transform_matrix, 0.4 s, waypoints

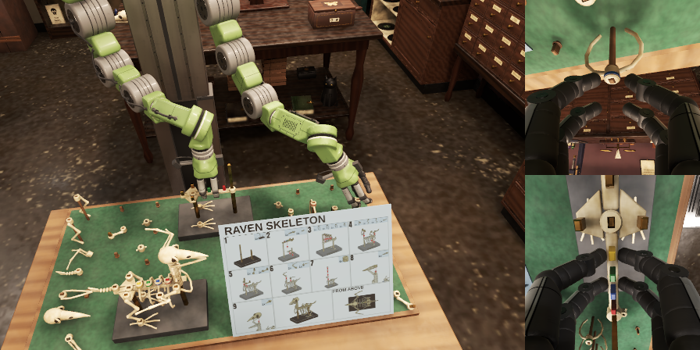R 524 105 149, 0 0 -100, -100 1 0, 10, tips 18 -13 146, 18 13 147, -18 13 147, -18 -12 147. L 597 564 114, 16 52 -84, -95 30 0, 24, tips 18 20 147, 18 -20 147, -18 -20 147, -18 20 146. Base. Camera 1360 179 979, -72 8 -69, 14 99 -4
right matrix: -0.012 -1.000 0.000 0.524 -1.000 0.012 -0.002 0.105 0.002 0.000 -1.000 0.149; gripper: 0.010; thumb: 0.018 -0.013 0.146; index: 0.018 0.013 0.147; middle: -0.018 0.013 0.147; ring: -0.018 -0.012 0.147
left matrix: -0.252 -0.954 0.163 0.597 -0.798 0.300 0.523 0.564 -0.548 0.002 -0.837 0.114; gripper: 0.024; thumb: 0.018 0.020 0.147; index: 0.018 -0.020 0.147; middle: -0.018 -0.020 0.147; ring: -0.018 0.020 0.146
base: 0.000 0.000 0.000

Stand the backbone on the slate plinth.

right matrix: -0.012 -1.000 0.000 0.523 -1.000 0.012 -0.001 0.105 0.001 0.000 -1.000 0.148; gripper: 0.017; thumb: 0.018 -0.017 0.146; index: 0.018 0.016 0.146; middle: -0.018 0.016 0.146; ring: -0.018 -0.016 0.146
left matrix: -0.253 -0.954 0.164 0.597 -0.798 0.301 0.522 0.564 -0.547 0.001 -0.837 0.110; gripper: 0.020; thumb: 0.018 0.017 0.147; index: 0.018 -0.017 0.147; middle: -0.018 -0.017 0.147; ring: -0.018 0.018 0.146
